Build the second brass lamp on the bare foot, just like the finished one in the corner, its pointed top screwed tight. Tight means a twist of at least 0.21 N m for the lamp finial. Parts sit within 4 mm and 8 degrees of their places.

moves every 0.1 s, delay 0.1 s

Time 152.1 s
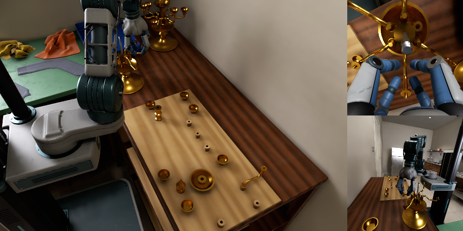C547 R459664511505600503565495576034t500474658i527500658m500526657r473500658e448581440

R500456500500500499500
R503452496
R511461484500499500500
R523475471499498500500
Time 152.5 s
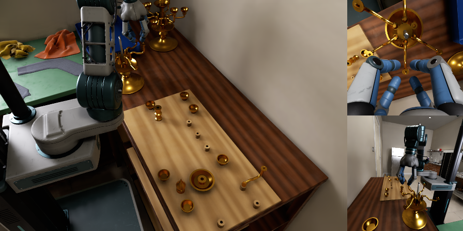C547 R461646508505600504564494576034t500474658i527500658m500526657r473500658e447576435

R531492460499497500500
R533504456499497501500
R534509455499497501500
R535509455499497500500
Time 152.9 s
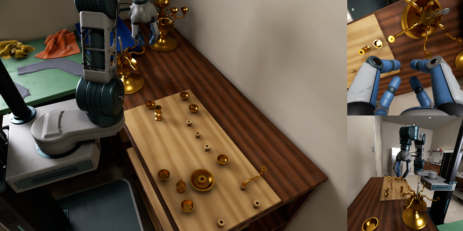C547 R475646491505600503561495579034t500474658i527500658m500526657r473500658e451573420

R535509455499496500500
R535508455499496501500
R535508455499497501500
R535509455499497500500
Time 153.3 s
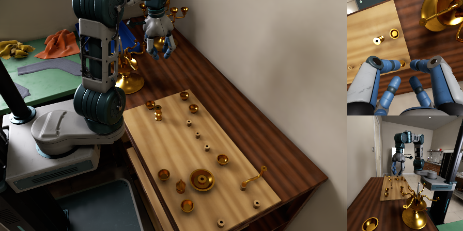C547 R490649471504600502556496582034t500474658i527500658m500526657r473500658e455571407

R534509455500496500500
R535509455500497500500
R535509455499497501500
R535509456499497501500
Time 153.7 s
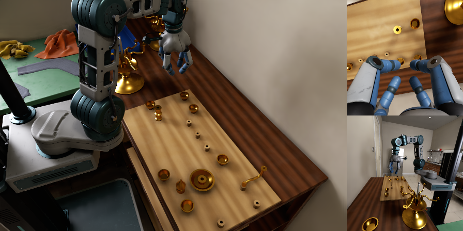C547 R506654450503600502551497586034t500474658i527500658m500526657r473500658e458571397

R534509456499496500500e511504481
R534508455499496500500
R534508454500497500500
R535509456500497500500
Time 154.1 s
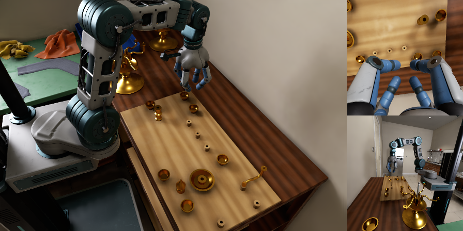C547 R519657433502600502547498588034t500474658i527500658m500526657r473500658e463573389

R535509456499496500500
R535509455499496500500
R534509455499497500500
R534509455500497500500
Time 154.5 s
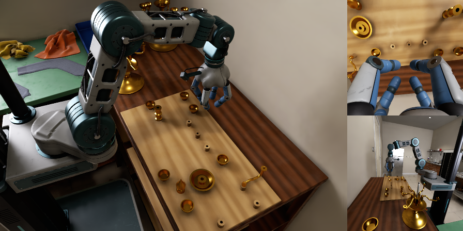C547 R533661414501600501542499591034t500474658i527500658m500526657r473500658e470576384

R534509455500497500500
R535509455499497499500
R535509456499497499500
R534509456499496500500
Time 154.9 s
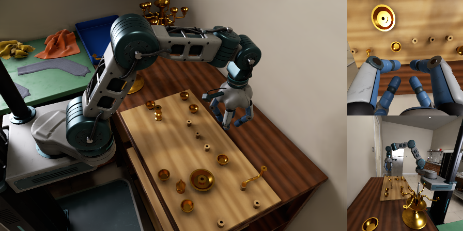C547 R548665395500600501538499593034t500474658i527500658m500526657r473500658e480581379

R534509455500496500500
R535510456500497500500
R534512457499497499500
R530517462499498499500
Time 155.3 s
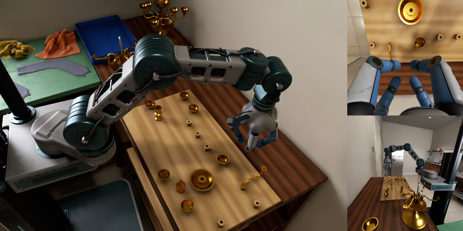C547 R563669375499600501533500594034t500474658i527500658m500526657r473500658e492591372

R520525474e519526489
R511531487e511520493
R504527497
R501518501
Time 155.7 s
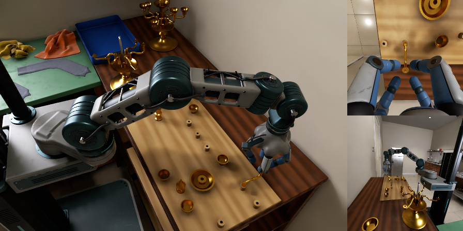C547 R568680368500600500532500595034t500474658i527500658m500526657r473500658e498600369

R500509501
hold
hold
hold
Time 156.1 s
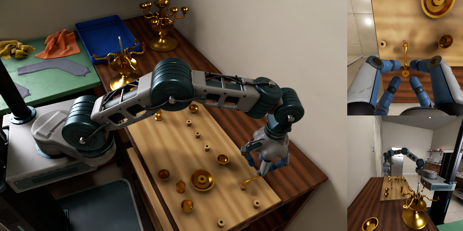C547 R568683368500600500532500595034t500474658i527500658m500526657r473500658e498601369

hold
R500507500
R500515500
R500524500
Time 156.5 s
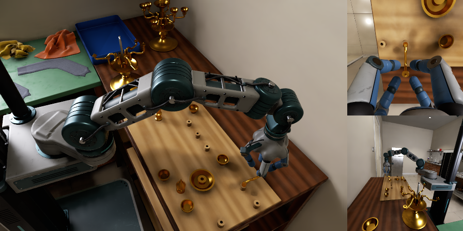C547 R569687368500600500532500595034t500474658i527500658m500526657r473500658e499602369

R499529500
R499531500500501500500
R500529500
R500521500
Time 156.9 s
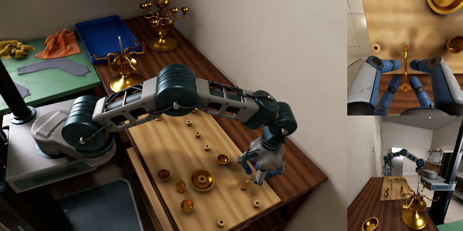C547 R568698368500600500533500594034t500474658i527500658m500526657r473500658e501607369

R500513500
hold
R500502500
hold
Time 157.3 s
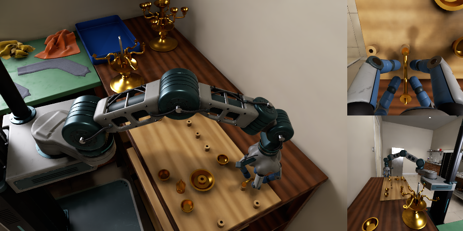C547 R568702368500600500533500594034t500474658i527500658m500526657r473500658e502608369

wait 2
Rt500505500i495500500m500496501r505500500
hold
Rt500505500i495500500m500496500r505500500
Rt500506500i495500500m500494500r505500500
Rt500505500i495500500m500494500r505500500
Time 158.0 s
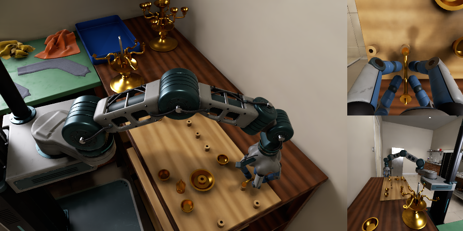C547 R568702368500600500533500594025t500479658i522500658m500523658r478500658e502608369

Rt500506500i495500500m500495500r505500500
Rt500506500i495500500m500494500r506500500
Rt500500499i499500500m500499500r506500500
Rt500503499i497500499m500497499r502500499
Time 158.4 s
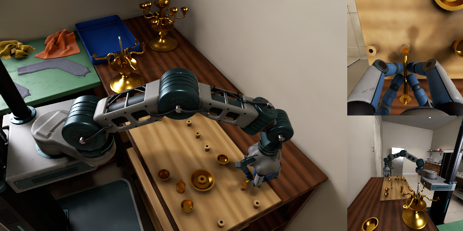C547 R568702368500600500533500594015t500484659i518500658m500518659r483500658e502608369

Rt500514493i480500489m500480489r518500490
R500498500t500525485i464500475m500464475r533500476
R500493500t500531478i456500463m500455463r542500464
R500484500i458500465m500457464r540500466
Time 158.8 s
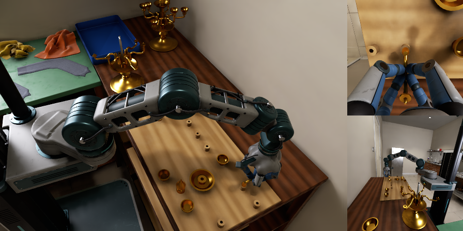C547 R568700368500600500533500594001t500490655i510500655m500510655r490500655e502607369

R500475500t500525481i464500469m500464469r536500468
R500462500
R500452500
R500446500
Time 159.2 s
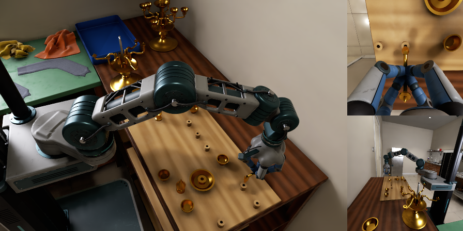C547 R568686368500600500533500594001t500490655i510500655m500510655r490500655e499601369

R500443501
R497444505500499501500e492489502
R490449512500497501500
R480461523500494501500
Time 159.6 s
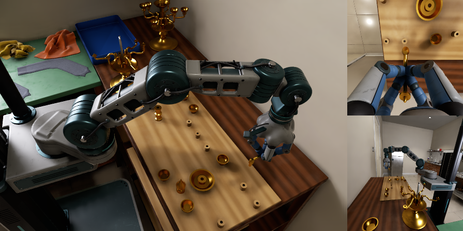C547 R567663370500600500531500595001t500490655i510500655m500510655r490500655e494594370

R470477534500490500500
R464489541500487500500
R461493543500486501500
R461493543501486501500
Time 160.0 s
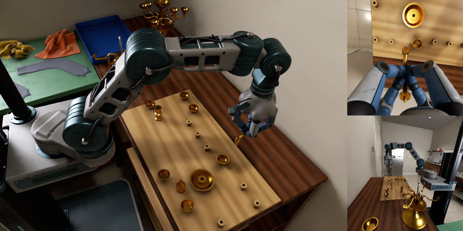C547 R552656386500600500515500599001t500490655i510500655m500510655r490500655e481583375

R462493544501486501500
R462492543501486501500
R462493543501486501500
R462493544500486501500
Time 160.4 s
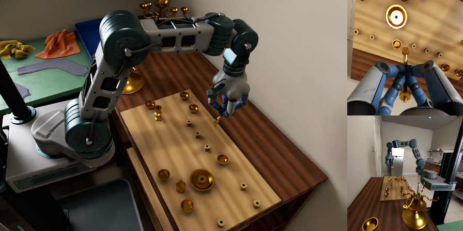C547 R536653404500600501494499600001t500490655i510500655m500510655r490500655e469575379

R462493544500485501500
R462493544501485501500
R462493543501486501500
R462492543501486501500
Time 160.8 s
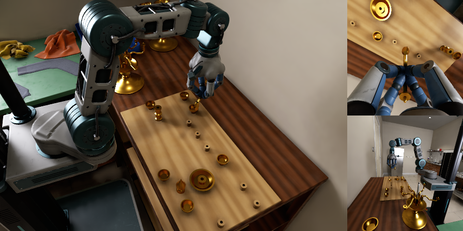C547 R520650423500600501473499596001t500490655i510500655m500510655r490500655e461572384

R462492543500486501500
R462493543500486501500
R462494543501486501500
R462493543501486501500
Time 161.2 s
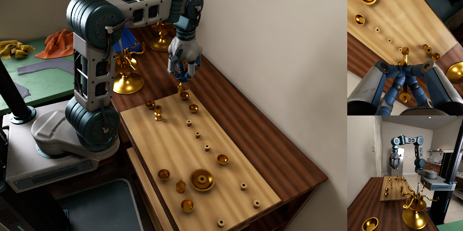C547 R504647441499600501454498589001t500490655i511500655m500510655r490500655e456570389

R462493542501486500500
R462493542501486500500e497502516
R462493542501486501500
R463493542501486501500
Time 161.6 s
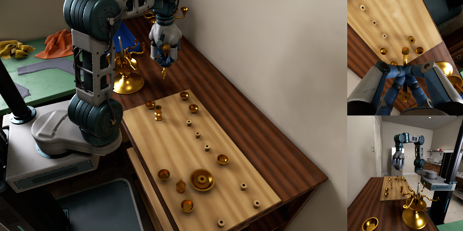C547 R486644461498600502435497576001t500490655i511500655m500510655r490500655e454571396

R462493543500486500500
R462493544500486500500
R462493543501486500500
R463493542501486500500
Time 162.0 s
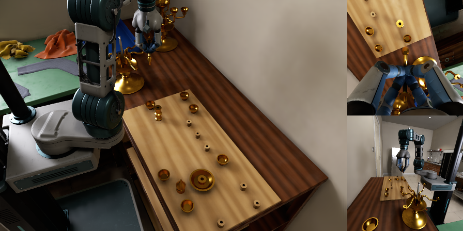C547 R470641480498600502420498561001t500490655i511500655m500510655r490500655e452572408

R462493542501486500500
R462494543501486500500
R462493543501486500500
R462493542501486500500
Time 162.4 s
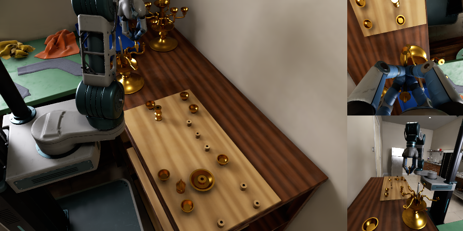C547 R456638496498600502411498545001t500490655i511500655m500510655r490500655e449574423

R462493542501486500500
R462494543501486500500
R462494543501486500500
R464501540501488501500
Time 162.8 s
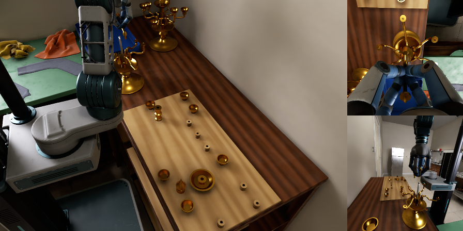C547 R439636514498600503403497526001t500490655i511500655m500510655r490500655e443577442

R468513535501492500500e486514537
R478528525501496500500e495523523
R491543510e499522506
R499547501
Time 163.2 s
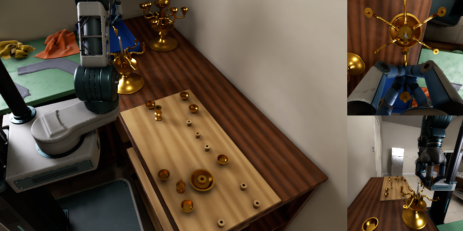C547 R430647525497600502402497518001t500490655i510500655m500510655r490500655e439584452

R501541499
R501530499
R500520499
R500511499
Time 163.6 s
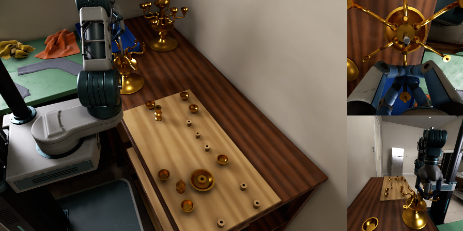C547 R430661525497600503402497518001t500490655i510500655m500510655r490500655e439587452

hold
hold
hold
R500501499
R500503499499499499500
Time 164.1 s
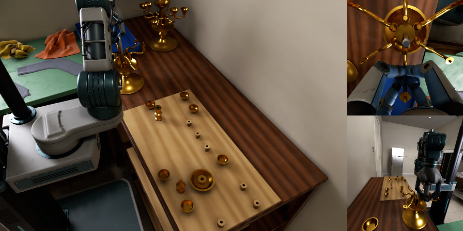C547 R430662525497600503402497518001t500490655i510500655m500510655r490500655e439587452

R499504499498499498500
R499504500
R499505500
R500505500
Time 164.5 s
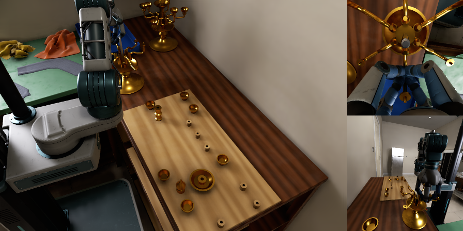C547 R430664525499600502402499517001t500490655i510500655m500510655r490500655e438588453

R500505500
R500506499
R500505499
R500505500
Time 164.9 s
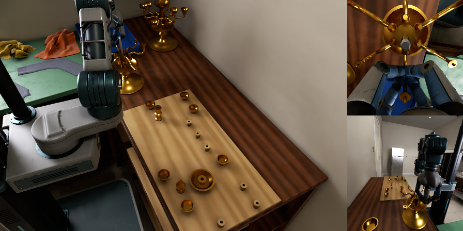C547 R429666525499600502402499517001t500490655i510500655m500510655r490500655e438589453

R500505500
R500505500
R500504499
hold
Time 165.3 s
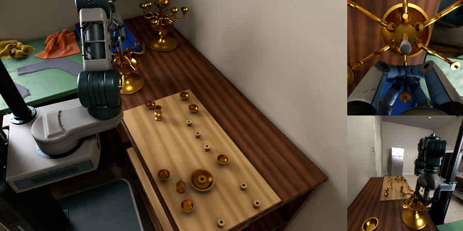C547 R429668525499600502402499517001t500490655i510500655m500510655r490500655e437589453

hold
R500500500
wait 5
Rt500521484i468500473m500468473r532500473
R501500499t500505494i487500489m500487489r512500489
Rt500485501i512500501m500513501r487500501
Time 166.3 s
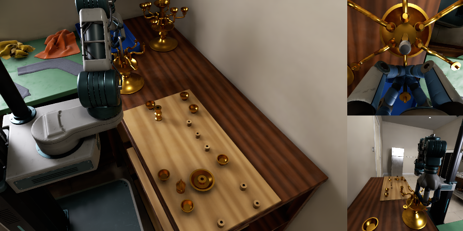C547 R429668525499600501402499517001t500490655i510500655m500510654r490500655e437589453

Rt500478503i522500503m500522503r477500503
Rt500475504i525500504m500525504r475500504
Rt500487502i517500503m500516503r484500503
Rt500497501i506500501m500506501r495500501
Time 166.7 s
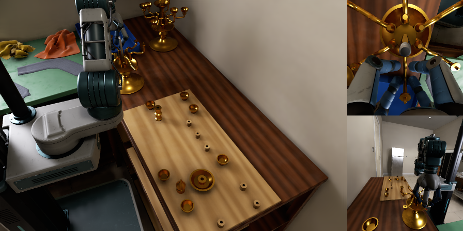C547 R430668525499600502402499517044t500467657i531500657m500531657r469500657e438589453

hold
Ri499500500m500499500
Rt500501500
R500497500i499500500
R500493500
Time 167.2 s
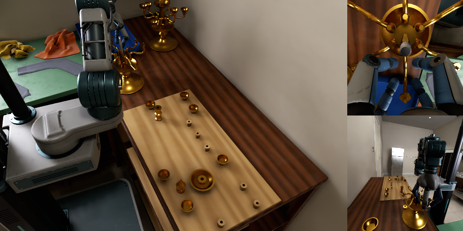C547 R430668525499600502402499517046t500467658i533500657m500533657r467500657e438589453

R500485500
R499476500499501500500
R500466499499503500500
R502456498500505500500
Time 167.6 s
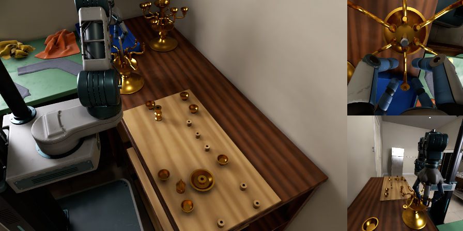C547 R430656525499600501402499520046t500468658i533500657m500533657r467500657e437587452

R506452491500505500500
R511453482499505500500
R518465472499506500500
R526483463499506500500
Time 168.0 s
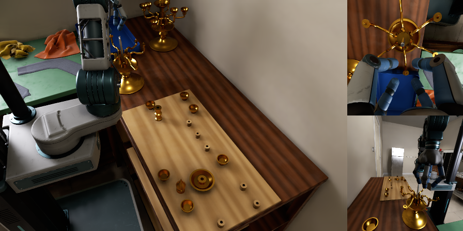C547 R435639516499600501404499528046t500468658i533500657m500533657r467500657e440580445

R530500456499506500500
R529512455500506500500
R528520457500506500500
R528523458499506500500
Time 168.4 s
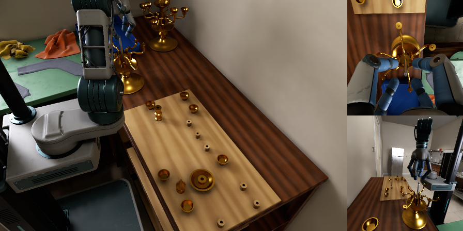C547 R446643499499600502407499536046t500468658i533500657m500533657r467500657e446575426

R528524459499506500500
R527524459499506500500
R527523458499506500500
R527523459500506500500
